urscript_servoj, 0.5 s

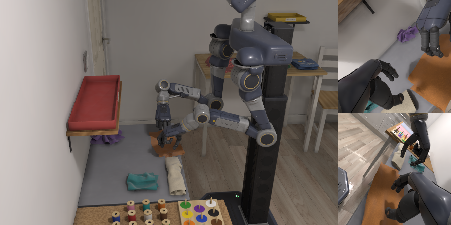R joints -23 10 20 98 37 -100 -76, 381 -52 51, 2 6 -100, 3 100 6, 46, tips 15 16 124, 24 78 125, 6 78 125, -10 40 66, -21 39 60. L joints 8 -19 -15 124 4 -59 -12, 385 123 78, 17 -4 -98, -95 26 -18, 40, tips 15 -20 124, 24 -74 125, 6 -74 125, -10 -40 66, -22 -39 60. Torso joints 579. Base. Camera 524 1514 942, -9 -89 -44, -100 10 0
servoj([-0.4098, 0.1763, 0.3491, 1.7163, 0.6544, -1.7441, -1.3189]) # right
rq_move(132) # right
set_thumb([0.015, 0.016, 0.124]) # right
set_index([0.024, 0.078, 0.125]) # right
set_middle([0.006, 0.078, 0.125]) # right
set_ring([-0.010, 0.040, 0.066]) # right
set_little([-0.021, 0.039, 0.060]) # right
servoj([0.1400, -0.3394, -0.2644, 2.1708, 0.0644, -1.0307, -0.2093]) # left
rq_move(150) # left
set_thumb([0.015, -0.020, 0.124]) # left
set_index([0.024, -0.074, 0.125]) # left
set_middle([0.006, -0.074, 0.125]) # left
set_ring([-0.010, -0.040, 0.066]) # left
set_little([-0.022, -0.039, 0.060]) # left
set_torso([0.579])
set_base([0.000, 0.000, 0.0000])

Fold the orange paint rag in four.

servoj([-0.4098, 0.2889, 0.2976, 1.5817, 0.6174, -1.8319, -1.4367]) # right
rq_move(129) # right
set_middle([0.006, 0.077, 0.125]) # right
set_ring([-0.010, 0.040, 0.065]) # right
set_little([-0.021, 0.039, 0.059]) # right
servoj([0.1398, -0.3409, -0.2646, 2.1721, 0.0640, -1.0303, -0.2093]) # left
rq_move(149) # left
set_thumb([0.015, -0.019, 0.124]) # left
set_index([0.023, -0.075, 0.125]) # left
set_little([-0.021, -0.039, 0.060]) # left
set_base([0.000, 0.000, -0.0001])
